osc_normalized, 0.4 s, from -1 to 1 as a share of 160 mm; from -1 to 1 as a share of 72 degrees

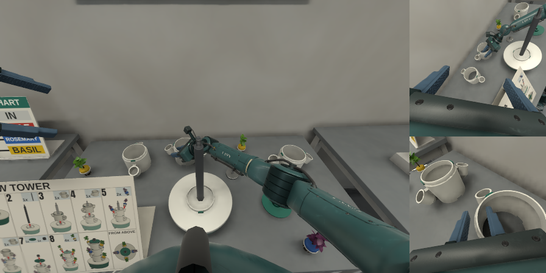R 635 103 79, 42 70 -57, 86 -52 0, 33. L 425 322 444, 57 -48 -67, -82 -38 -42, 110. Base. Camera 114 -4 625, 75 -4 -66, -5 -100 0

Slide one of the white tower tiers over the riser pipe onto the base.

[-0.001, 0.004, -0.008, 0.001, 0.001, 0.001, 0.99, 0.000, 0.000, 0.000, 0.000, 0.000, 0.000, -1.00, 0.000, 0.000, 0.000]
